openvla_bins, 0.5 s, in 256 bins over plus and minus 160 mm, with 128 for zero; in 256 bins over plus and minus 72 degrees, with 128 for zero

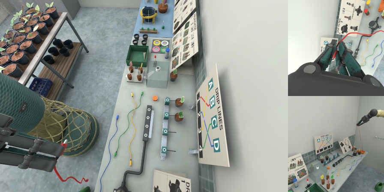R -205 130 279, 76 47 45, -57 16 80, 11. Base. Camera 913, -6 -43 -90

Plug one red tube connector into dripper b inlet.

128 128 128 128 128 128 1 124 128 128
